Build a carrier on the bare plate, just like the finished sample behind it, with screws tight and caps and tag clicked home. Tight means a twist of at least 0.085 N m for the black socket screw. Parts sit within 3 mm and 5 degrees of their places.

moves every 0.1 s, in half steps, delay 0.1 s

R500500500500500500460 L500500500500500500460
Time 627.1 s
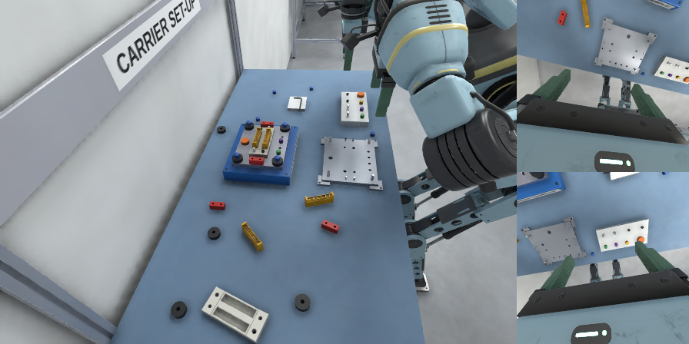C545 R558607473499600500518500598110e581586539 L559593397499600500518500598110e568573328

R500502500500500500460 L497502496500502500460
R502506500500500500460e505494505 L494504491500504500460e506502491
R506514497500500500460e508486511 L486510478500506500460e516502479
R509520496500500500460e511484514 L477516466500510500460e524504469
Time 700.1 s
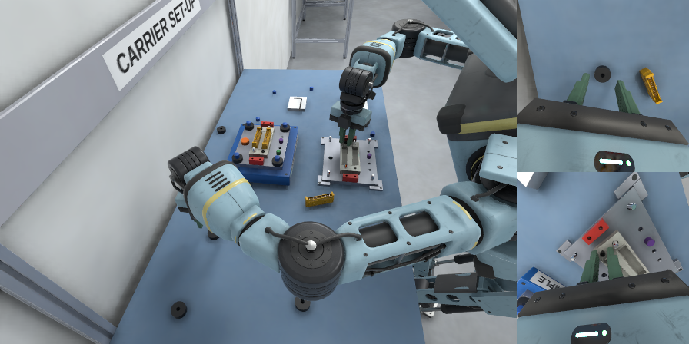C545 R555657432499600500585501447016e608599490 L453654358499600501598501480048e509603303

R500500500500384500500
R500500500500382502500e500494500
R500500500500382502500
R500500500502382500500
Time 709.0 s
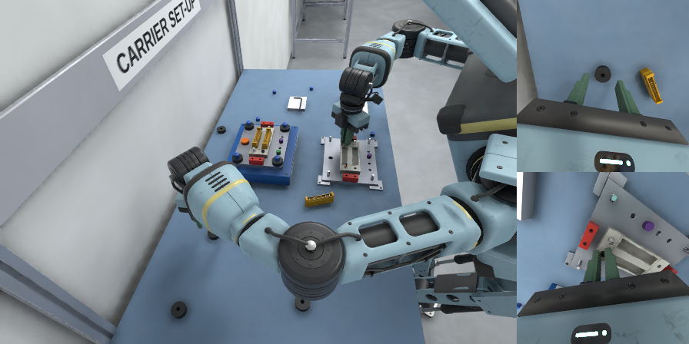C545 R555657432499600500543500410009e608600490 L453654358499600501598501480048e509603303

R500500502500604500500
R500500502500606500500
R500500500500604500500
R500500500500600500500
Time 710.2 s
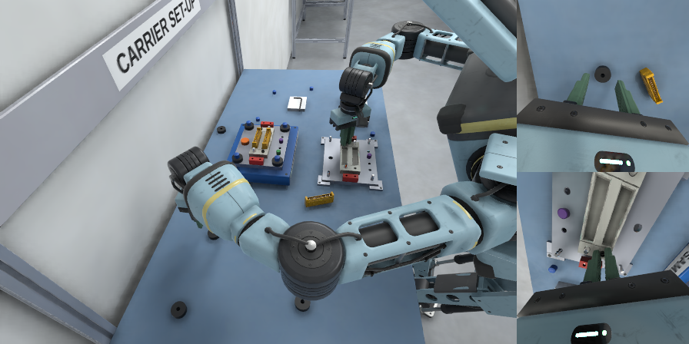C545 R555657432499600500405499468009e608600490 L453654358499600501598501480048e509603303

R500500500500520500500
R500500500498526500500
R500500500498542500500
R500500500500552500500
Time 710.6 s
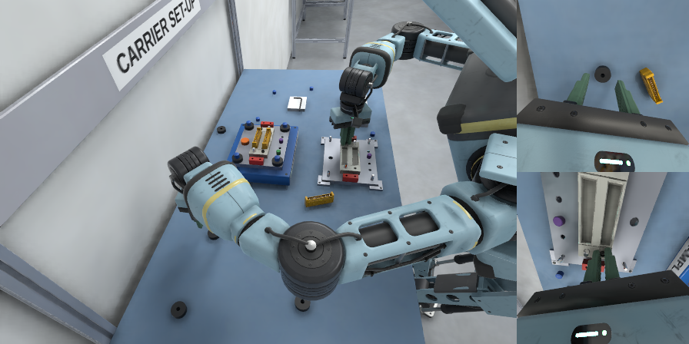C545 R555657432499600500401499486008e608601490 L453654358499600501598501480048e509603303

R500500500500542500500
R500500500500528500500
R500500500500490500500
hold
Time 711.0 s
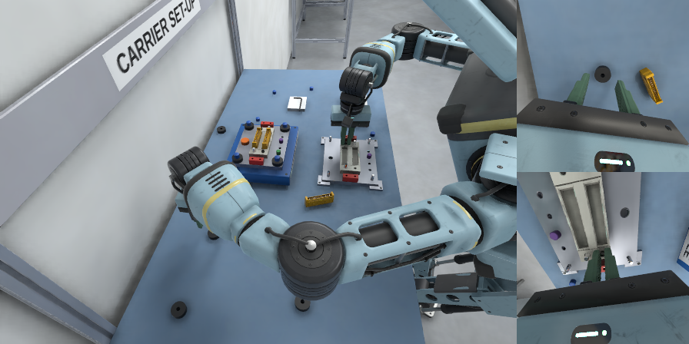C545 R555657432499600500401499512008e608601490 L453654358499600501598501480048e509603303

hold
hold
hold
R500500500500520500500
R500500500500540500500
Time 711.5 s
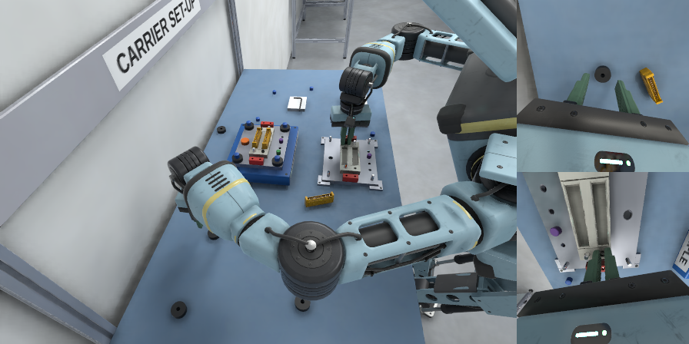C545 R555657432499600500400499506008e608601490 L453654358499600501598501480048e509603303

R500500500500544500500
R500500500500538500500
R500500500500524500500
hold
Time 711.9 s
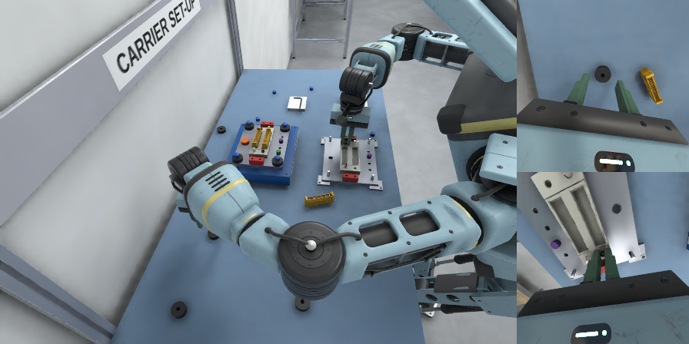C545 R556657432499600500406499534009e608602490 L453654358499600501598501480048e509603303

hold
R500500500500500500514
R500500500500500500506
hold
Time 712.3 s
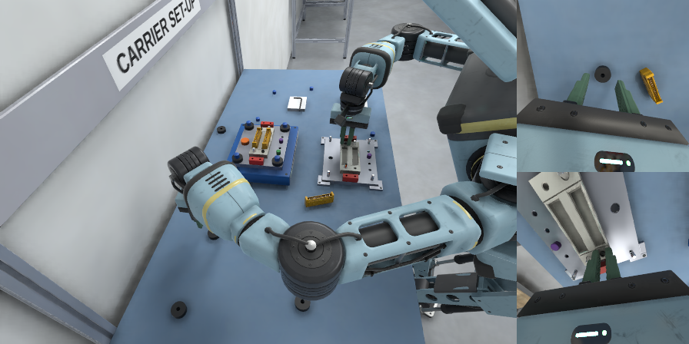C545 R556657432499600500407499536018e608602490 L453654358499600501598501480048e509603303

hold
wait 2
R500486500500500500510
R500472502500498500500
R506472511500492500500
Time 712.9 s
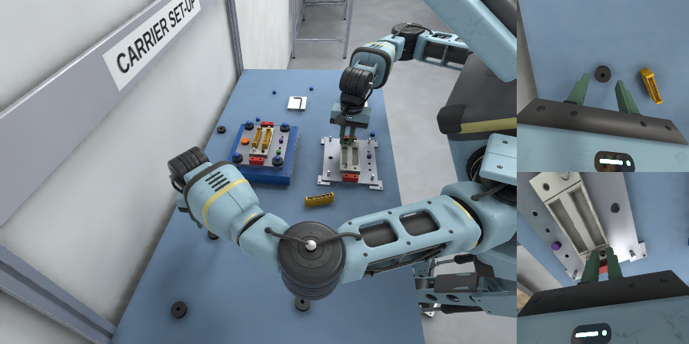C545 R556656432499600500407499536015e608601490 L453654358499600501598501480048e509603303

R515482526500484500500
R530492549500468500500
R542498569500452500500
R550502580500444500500e579496550
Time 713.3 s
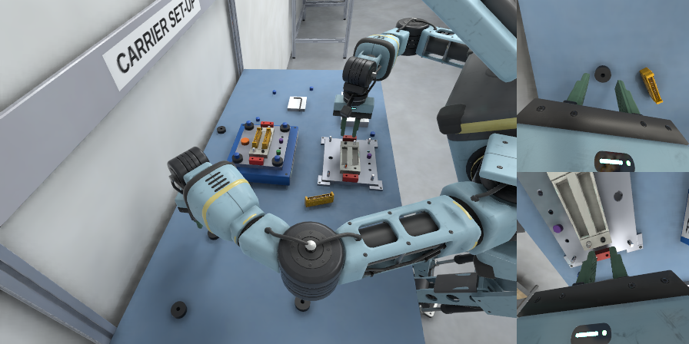C545 R559652438499600500403499523025e614599494 L453654358500600501598501480048e509603303

R551502582500442500500e582494545
R551502582500442498500
R551502582502442498500
R542502569502452500500
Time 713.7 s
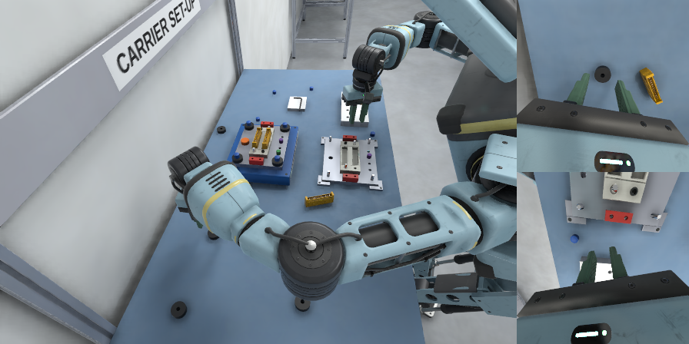C545 R570652456499600500402499480025e631599504 L453654358499600501598501480048e509603303

R533502553500464500500
R520502531500478500500
R509502517500488500500
R503500507500494500500
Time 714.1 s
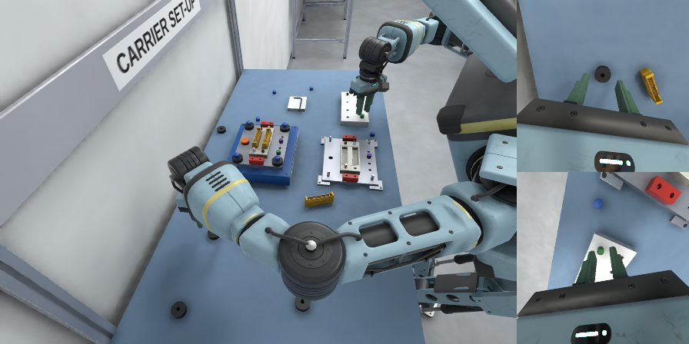C545 R577653467499600500411499454025e644600508 L453654358499600501598501480048e509603303

hold
R500500500
hold
R500502500
R500510500
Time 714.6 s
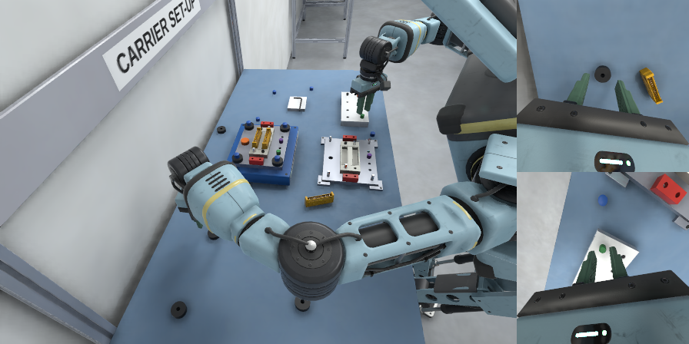C545 R578653468499600500412499452025e645600508 L453654358499600501598501480048e509603303

R500518498502500500500
R500522498
R500520500
R500516500
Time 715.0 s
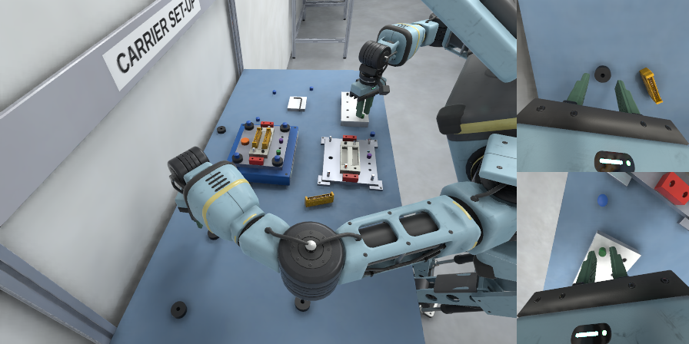C545 R578656468499600501412500452025e644601508 L453654358499600501598501480048e509603303

R500508500
R500504500
hold
hold
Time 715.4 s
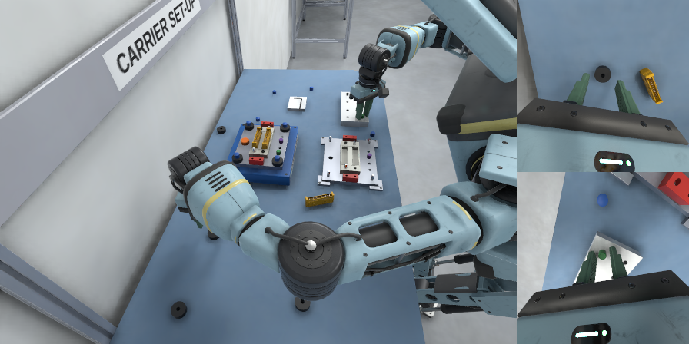C545 R578658468499600501412500452025e644602508 L453654358499600501598501480048e509603303

hold
R500500500500500500475
hold
hold
hold
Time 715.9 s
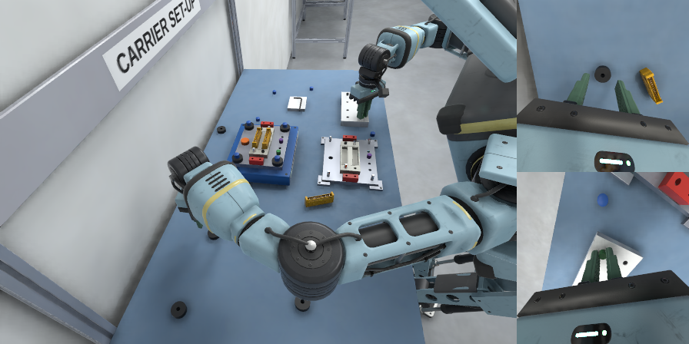C545 R578658468499600501412500452013e645602508 L453654358499600501598501480048e509603303

R500492500
R500478500
R498468492500498500500e498478500
R498466480500496498500
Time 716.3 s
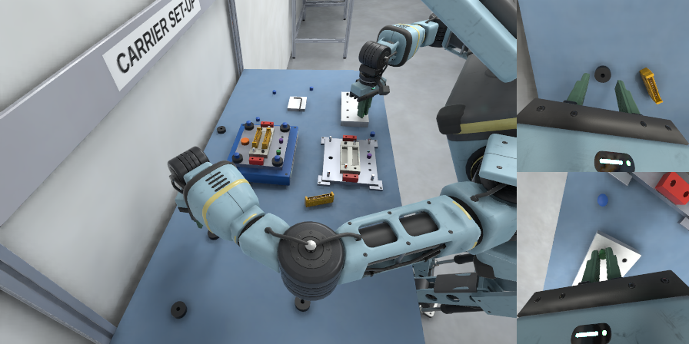C545 R578655468499600501412500452012e645602508 L453654358499600501598501480048e509603303

R494472458500490498500
R491484431500484500500
R487490411500478500500
R485496403500476500500
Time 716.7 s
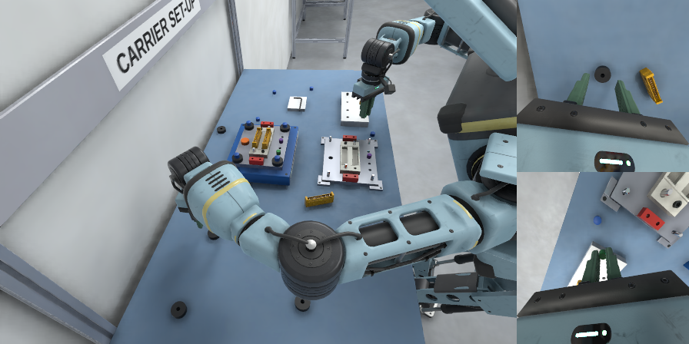C545 R576650457500600501417500444012e638598506 L453654358500600501598501480048e509603303

R485500401498478500500
R487502401498478500500e421494458
R487502401500476500500
R487502401500476500500
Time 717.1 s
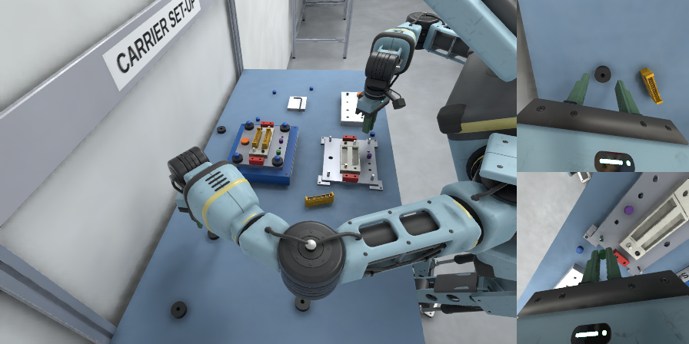C545 R573650435500600500428500430012e621598499 L453654358499600501598501480048e509603303

R487508403498478500500
R487516403498478500500
R487522413500480500500
R491524431500482500500
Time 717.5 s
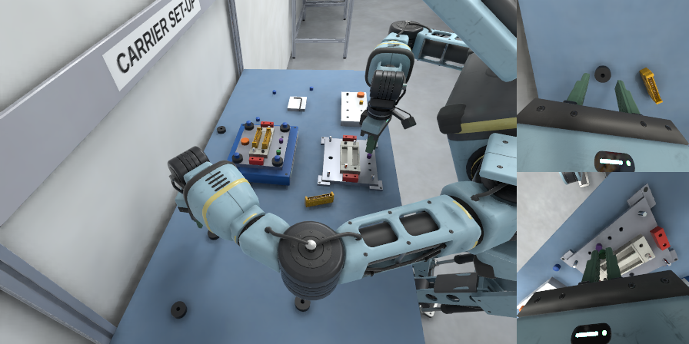C545 R570652414500600500441500419012e604599486 L453654358499600501598501480048e509603303

R493522453498488500500
R497516472498494502500
R497508486
R499502494500498500500
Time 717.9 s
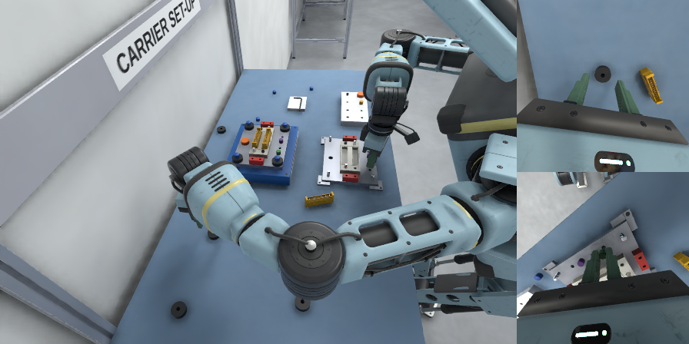C545 R569656405499600500448499415012e597601478 L453654358499600501598501480048e509603303

hold
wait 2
R502502502
R502506502
R500510500
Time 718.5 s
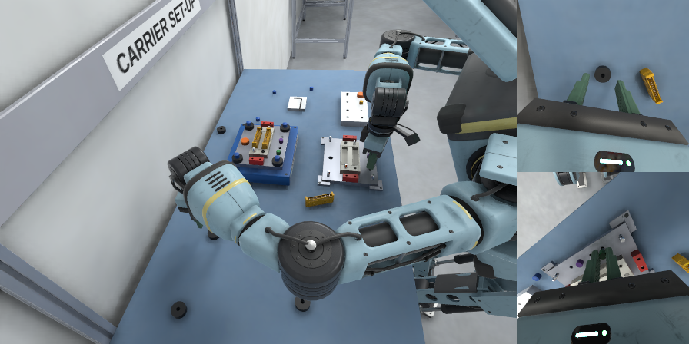C545 R569657404499600500448500414012e596602477 L453654358499600501598501480048e509603303

R500512500
R500512500
R500512500
R500512500
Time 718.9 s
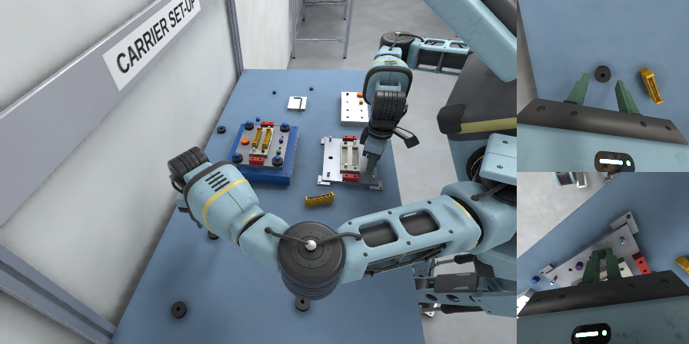C545 R569659404499600500448499414012e596603477 L453654358499600501598501480048e509603303

R500508500
hold
hold
R500502500500500500514
R500502500500500500509
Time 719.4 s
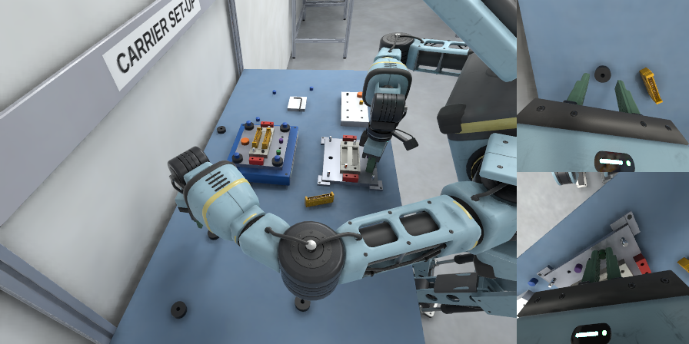C545 R569661404499600500448500414012e596604477 L453654358499600501598501480048e509603303

hold
hold
L500502500
R500496500 L500510500
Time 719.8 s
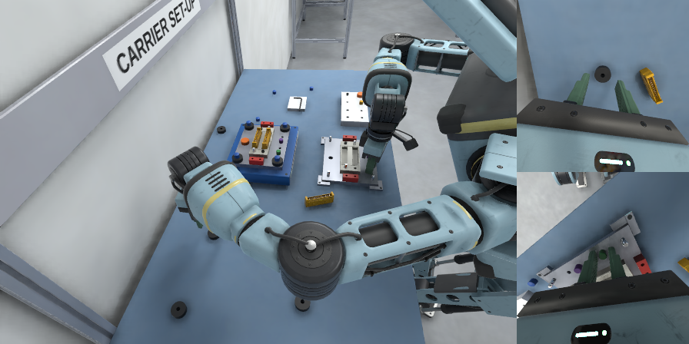C545 R569661404499600500448500414021e596604477 L453654358499600501598501480048e509603303

R500494500 L500518500
R500490500 L500526500
R500486500 L500528500
R500484500 L500526500
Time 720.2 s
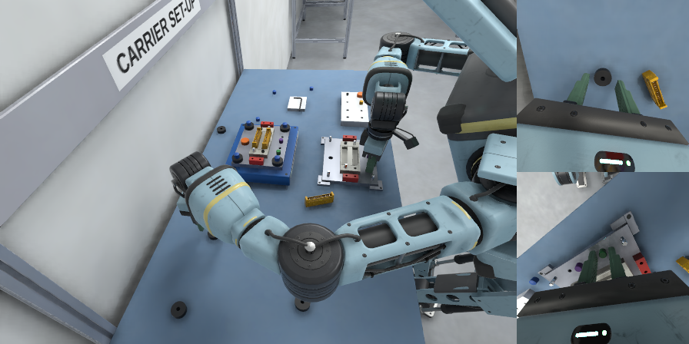C545 R569659404499600500448500414021e596603477 L453659358500600501598501480048e509604303

R500484500 L500520500
R500488500 L500514500
R500494500 L500508500
R500498500
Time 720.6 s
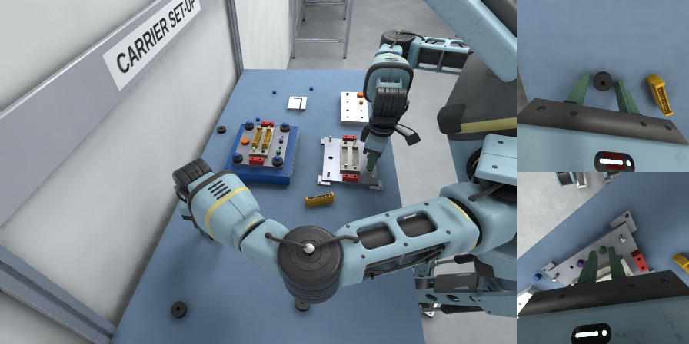C545 R569656404499600500448500414021e596602477 L453663358500600501598501480048e509606303

hold
L500500500
hold
L500500500500500500460
L500500500500500500460
L500500500500500500460
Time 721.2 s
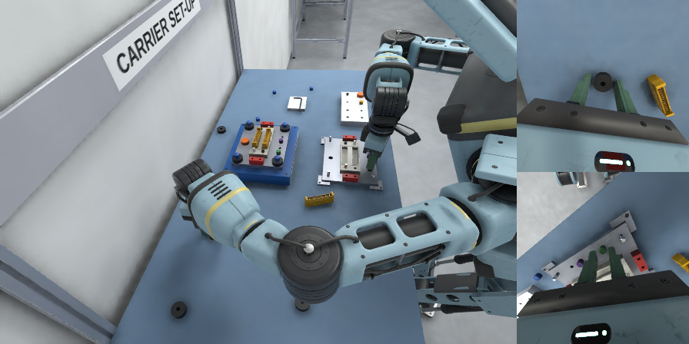C545 R569656404499600500448500414021e596602477 L453663358499600501598501480035e509606303

L500500500500500500490
R501498504500498500500 L500498500500500500490
R501496516500492500500 L500490500500500500490
R501494535500480500500e522488528 L502478502
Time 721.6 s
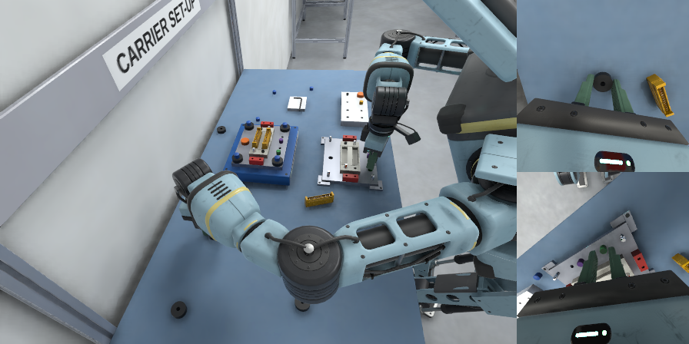C545 R569656405499600500450500414021e597601477 L453662358500600501598501480033e509606303

R502492565500462500500 L514470508
R503490589500448500500 L528464519
R505488601500442500500 L552462535
R504490605500440500500 L572464547
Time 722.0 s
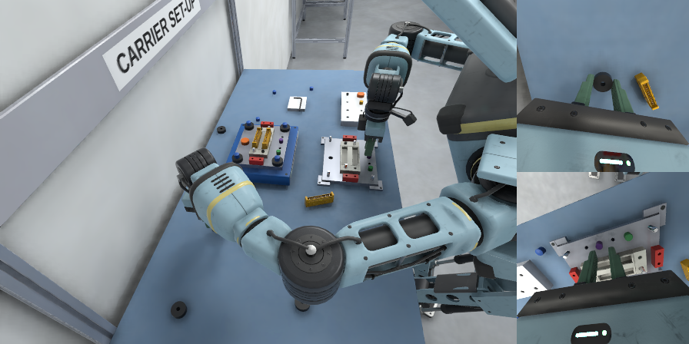C545 R569654420499600500478500402021e605600487 L457656361499600501598501480033e509604302

R504492605500438500500 L584468553e501486496
R505492607500436500500 L586472557e497486507
R505494607500436500500 L589476558e495490515
R505498607502438500500 L589480558
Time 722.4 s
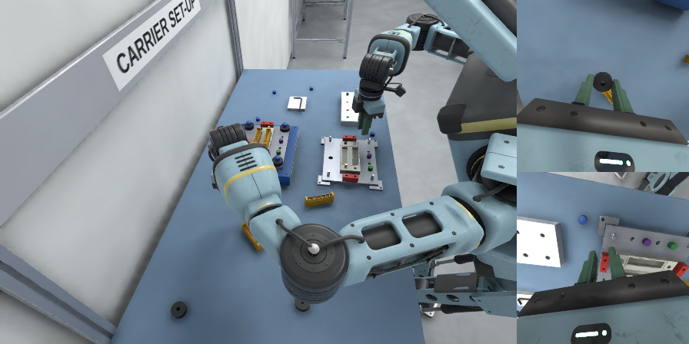C545 R570652443499600499524500403021e622599499 L476649372499600501598501480033e509602301

R504498605502438500500 L584482557
R504500605502438500500e561494523 L586486557
R504502603500438500500e559494519 L586490557
R504502605500436500500 L586492557500500500500
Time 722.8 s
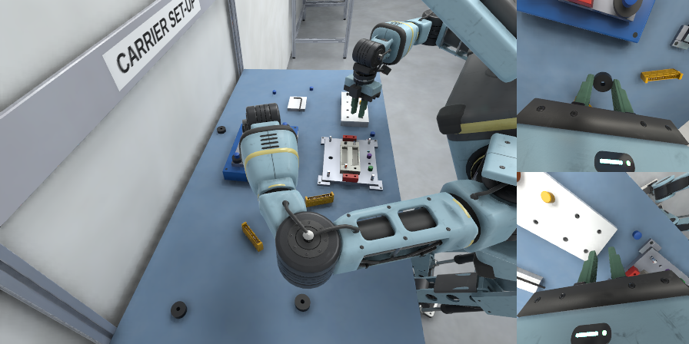C545 R571652467499600500565501424021e637599506 L495645384499600501598501480033e508601307

R504504605502436500500 L586496557
R504504605502438500500 L586498557
R504504603500438500500 L586500555e496496564
R503504601500440500500 L586500557e498494565
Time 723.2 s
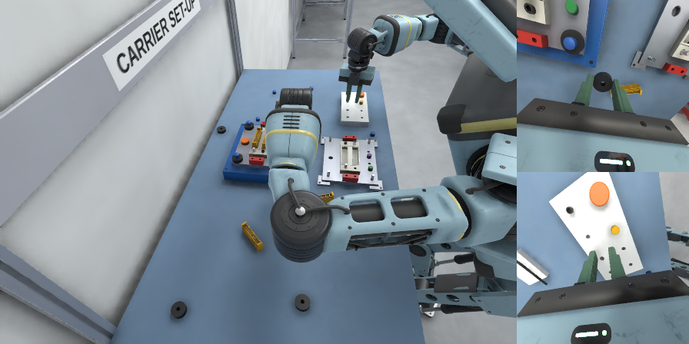C545 R572653490500600500592500462021e647599508 L514645396499600501598501480033e506601318

R504504583502450502500 L586500557e502498571
R502504561502462502500 L586500557e504500575
R501504538500476500500 L584500555e509500578
R500498520500488500500 L584500555e516498582
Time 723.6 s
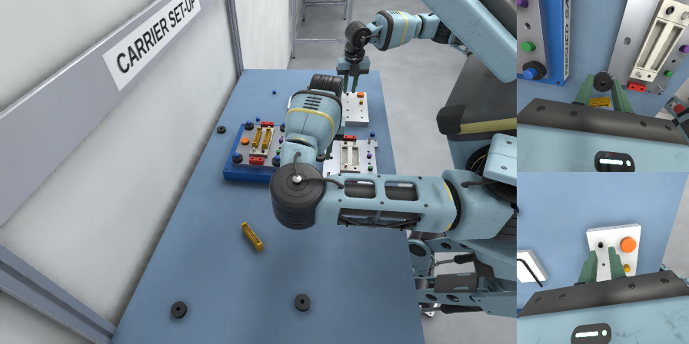C545 R573654506500600501600500494021e651600509 L533645408499600501598501480033e507601334

L586500557
R500502502 L588502556
L586504557
R500500500 L586508557
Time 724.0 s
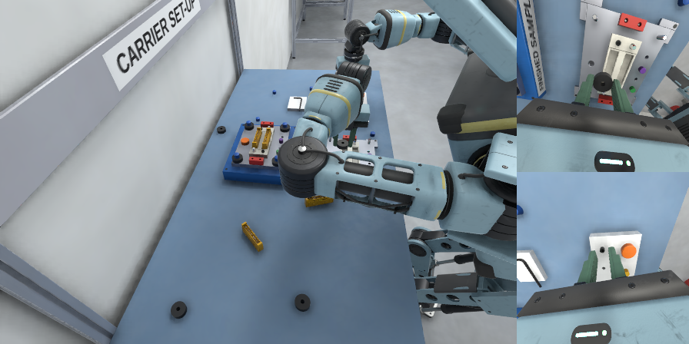C545 R573654508500600501600500498021e651599509 L552645420499600501598501480033e511601352

L586514557
L584522553e545504577
L570528545
L551530533
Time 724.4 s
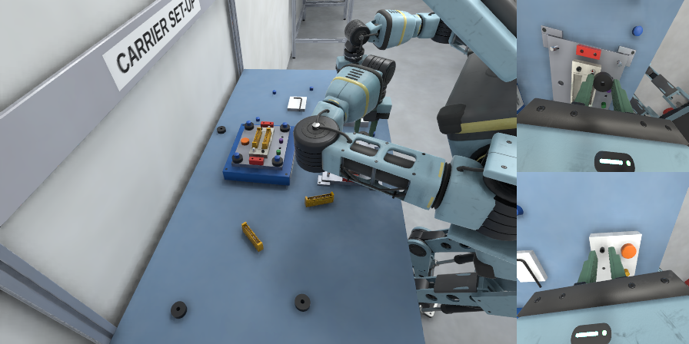C545 R573654508500600501600500498021e651599509 L570649432500600500598501480033e520602370

L530522521
L516512511
hold
hold
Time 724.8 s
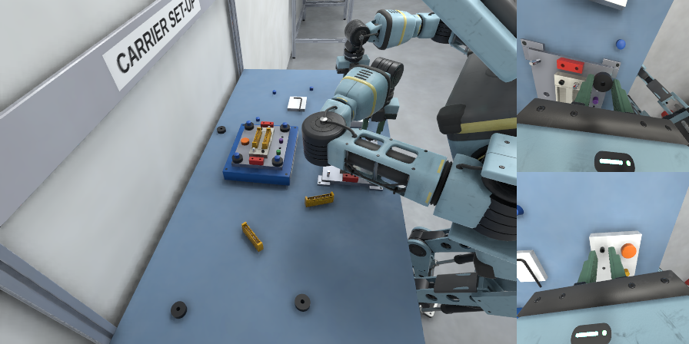C545 R573654508500600501600500498021e651599509 L576653436500600501598500480033e526604377

hold
L500502500
L500506500
L500510500
L500510500
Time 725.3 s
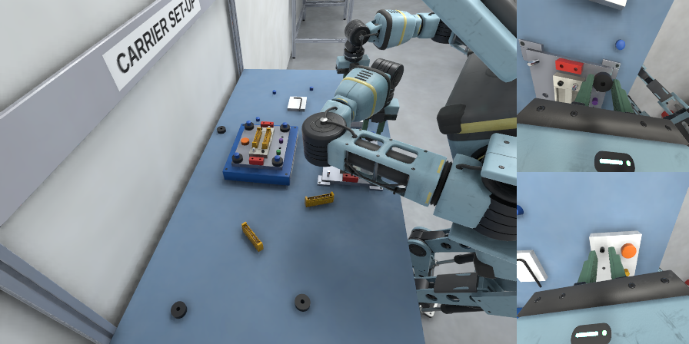C545 R573654508500600501600500498021e651599509 L576654436500600501598500480033e526604377

L500510500
L500512500
L500512500
L500512500
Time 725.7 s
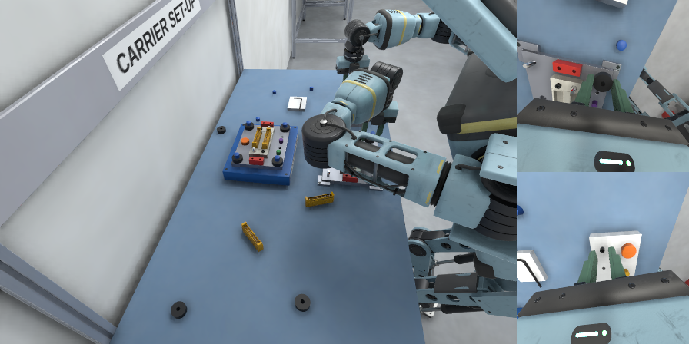C545 R573654508500600501600500498021e651599509 L576656436500600501598500480033e526606377

L500510500
L500510500
L500512500
L500512498
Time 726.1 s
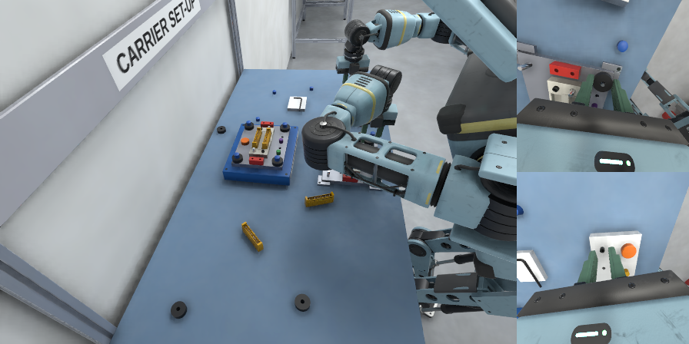C545 R573654508500600501600500498021e651599509 L576659436500600501598500480033e526607377

hold
L500504500
hold
hold
L500500500
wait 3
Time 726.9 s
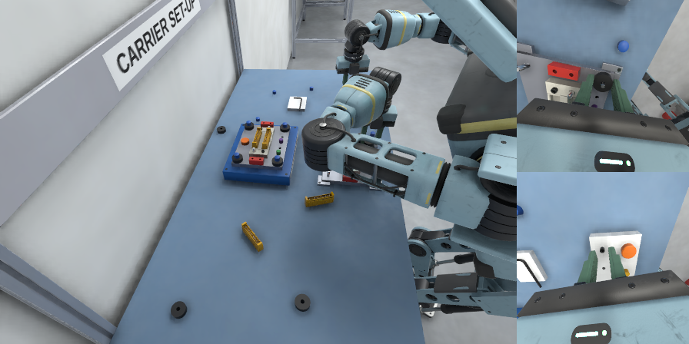C545 R573654508500600501600500498021e651599509 L576659436500600501598500480033e526608377

L500500500500500500514
L500500500500500500506
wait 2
R500502500
R500508500 L500496500
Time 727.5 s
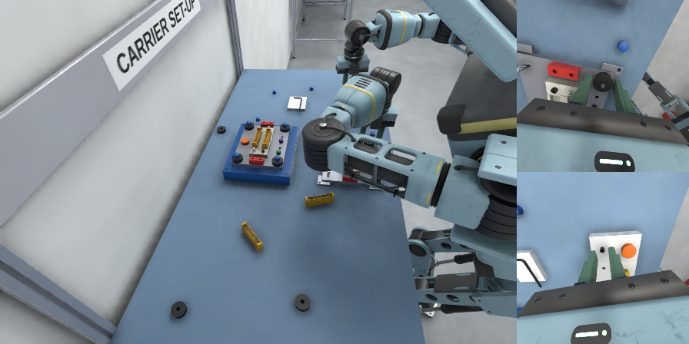C545 R573654508500600501600500498021e651599509 L576659436500600501598500480039e526608377

R498514500 L500488500
R498516500502498500500 L500478500
R500514500 L500472500
R502510500500500500500 L500476500
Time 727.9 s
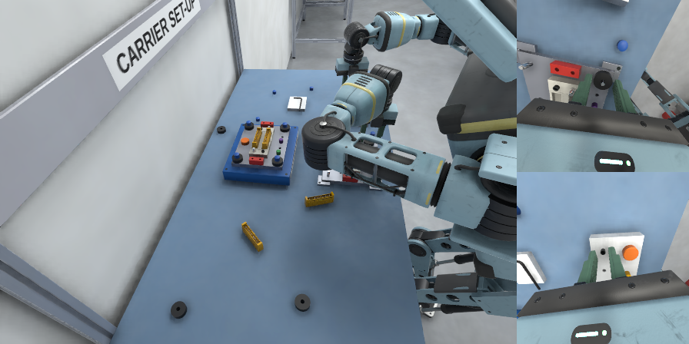C545 R573656508500600501600500498021e651600509 L576657436500600501598500480039e526607377

R502506500 L500486500
L500494500
hold
hold
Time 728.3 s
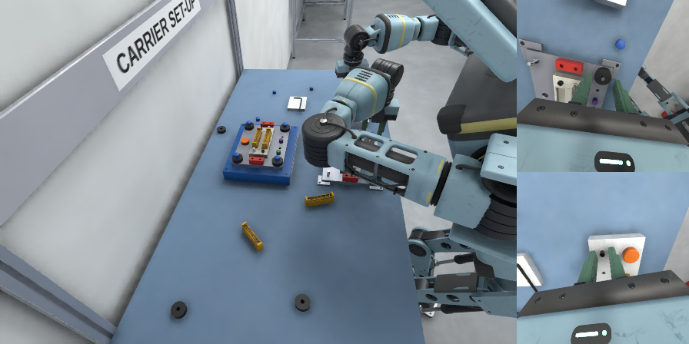C545 R573658508500600501600500498021e651601509 L576653436500600501598500480039e526605377

R498500500500500500479 L500500500500500500491
hold
hold
hold
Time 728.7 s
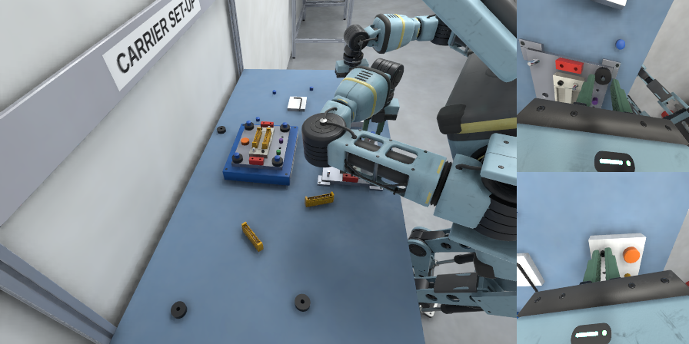C545 R573658508500600501600500498009e651601509 L576653436500600501598500480030e526605377

hold
L490494500
L478486500
R500482500 L451476499
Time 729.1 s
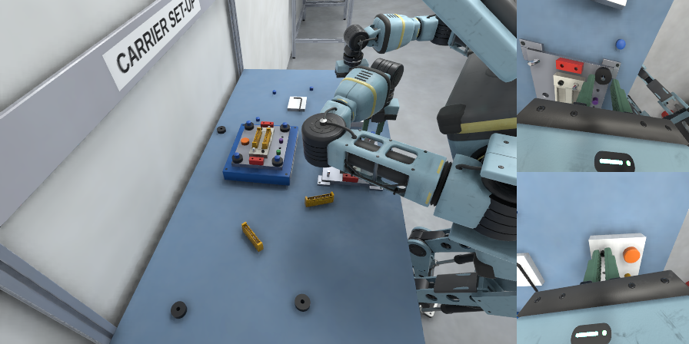C545 R573658508500600501600500498008e650601509 L576653436500600501598500480030e525605377

R502458498 L426470498
R500442488500494500500 L408468498
R497440474500486500500 L405470496
R490450449500470500500 L404470496e476478462
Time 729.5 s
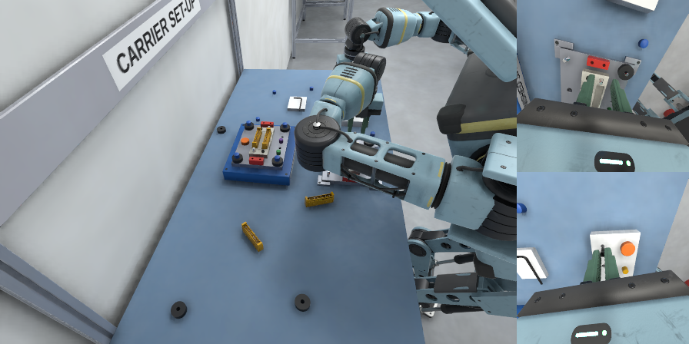C545 R573650507499600501600501500008e651598509 L561647436500600501598500480030e520602370

R487470421500454498500 L402472499e479478463
R485488401500442498500 L402476499e484482470
R483498393500438500500 L402480497
R483498391498438500500 L402482497
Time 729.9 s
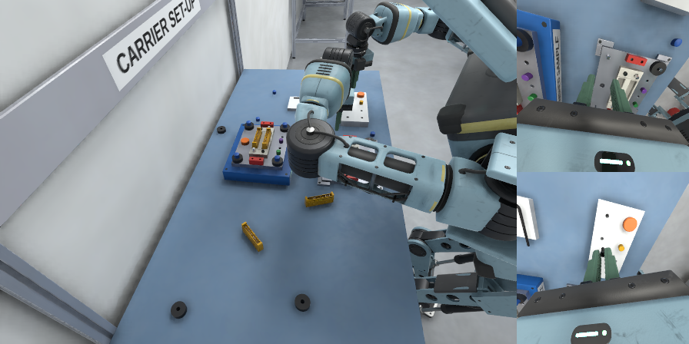C545 R570643491500600501595500531008e646595508 L540641435500600501598500480030e516598362

R483502393498440498500 L404488496
R484500395500440500500e441494481 L404490498
R483502393500438500500e439492477 L404492498
R484500395500440500500 L418496498
